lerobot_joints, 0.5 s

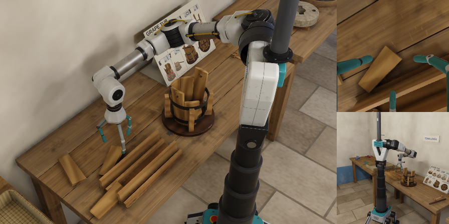R joints 63 28 -83 78 -112 79 48, 533 -64 81, 0 1 -100, -100 -5 0, 104, tips 0 -58 199, 50 29 199, -51 29 200. Torso joints 523. Base. Camera 122 1075 1459, 12 -69 -71, -99 -17 0
{"j1.pos": 62.7, "j2.pos": 27.9, "j3.pos": -83.1, "j4.pos": 77.6, "j5.pos": -112.2, "j6.pos": 78.7, "j7.pos": 47.6, "grip.pos": 59, "thumb_x.pos": 0.0, "thumb_y.pos": -58.2, "thumb_z.pos": 199.4, "index_x.pos": 50.3, "index_y.pos": 29.4, "index_z.pos": 199.1, "middle_x.pos": -50.6, "middle_y.pos": 28.8, "middle_z.pos": 199.7, "t1.pos": 522.8, "forward.pos": 0.0, "left.pos": 0.0, "turn_left.pos": 0.0}

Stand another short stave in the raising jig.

{"j1.pos": 61.3, "j2.pos": 23.7, "j3.pos": -82.6, "j4.pos": 72.2, "j5.pos": -114.2, "j6.pos": 77.7, "j7.pos": 57.7, "grip.pos": 59, "thumb_x.pos": 0.0, "thumb_y.pos": -58.4, "thumb_z.pos": 199.5, "index_x.pos": 50.5, "index_y.pos": 29.7, "index_z.pos": 199.1, "middle_x.pos": -50.9, "middle_y.pos": 28.9, "middle_z.pos": 199.7, "t1.pos": 522.9, "forward.pos": 0.0, "left.pos": 0.0, "turn_left.pos": 0.0}
